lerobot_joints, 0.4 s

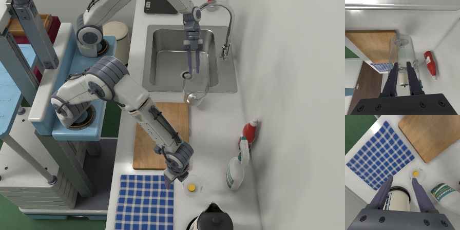R joints 31 35 102 2 46 13, 646 -402 1107, -5 5 -100, 72 70 0, 54. L joints 12 41 102 53 57 -135, 730 118 1122, 7 -67 -74, 99 10 0, 22. Torso joints 892. Camera 634 -798 2110, 0 56 -83, 100 1 1
{"right_j1.pos": 31.4, "right_j2.pos": 35.3, "right_j3.pos": 102.1, "right_j4.pos": 1.7, "right_j5.pos": 46.5, "right_j6.pos": 13.0, "right_grip.pos": 68, "left_j1.pos": 12.4, "left_j2.pos": 41.3, "left_j3.pos": 102.4, "left_j4.pos": 53.2, "left_j5.pos": 56.7, "left_j6.pos": -135.3, "left_grip.pos": 27, "t1.pos": 892.2}

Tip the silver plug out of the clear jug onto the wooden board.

{"right_j1.pos": 41.0, "right_j2.pos": 21.2, "right_j3.pos": 111.2, "right_j4.pos": -0.1, "right_j5.pos": 48.6, "right_j6.pos": -7.2, "right_grip.pos": 76, "left_j1.pos": 6.7, "left_j2.pos": 34.4, "left_j3.pos": 103.6, "left_j4.pos": 35.5, "left_j5.pos": 55.8, "left_j6.pos": -128.4, "left_grip.pos": 0, "t1.pos": 892.3}
